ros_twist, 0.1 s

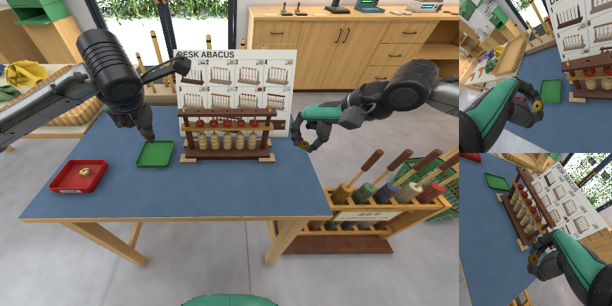R 487 -190 153, 0 0 -100, 80 59 0, 19, tips 15 29 124, 24 62 125, 6 63 125, -10 43 56, -22 42 51. L 486 199 186, 0 0 -100, -81 -58 0, 18, tips 15 -29 124, 24 -63 125, 7 -62 125, -10 -42 56, -22 -42 51. Base. Camera 159 0 474, 68 0 -74, 0 -100 0

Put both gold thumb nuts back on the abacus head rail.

right_twist: {linear: {x: 0.028, y: 0.024, z: 0.084}, angular: {x: 0.08, y: 0.01, z: 0.79}}
right_gripper: {position: 0.004}
right_thumb: {thumb_x: 0.000, thumb_y: 0.000, thumb_z: 0.000}
right_index: {index_x: 0.000, index_y: 0.000, index_z: 0.000}
right_middle: {middle_x: 0.000, middle_y: 0.000, middle_z: 0.000}
right_ring: {ring_x: 0.000, ring_y: 0.000, ring_z: 0.000}
right_little: {little_x: 0.000, little_y: 0.000, little_z: 0.000}
left_twist: {linear: {x: 0.093, y: -0.059, z: 0.083}, angular: {x: 0.00, y: 0.01, z: 0.83}}
left_gripper: {position: 0.003}
left_thumb: {thumb_x: 0.000, thumb_y: 0.000, thumb_z: 0.000}
left_index: {index_x: 0.000, index_y: 0.000, index_z: 0.000}
left_middle: {middle_x: 0.000, middle_y: 0.000, middle_z: 0.000}
left_ring: {ring_x: 0.000, ring_y: 0.000, ring_z: 0.000}
left_little: {little_x: 0.000, little_y: 0.000, little_z: 0.000}
cmd_vel: {linear: {x: 0.000, y: 0.000}, angular: {z: 0.00}}
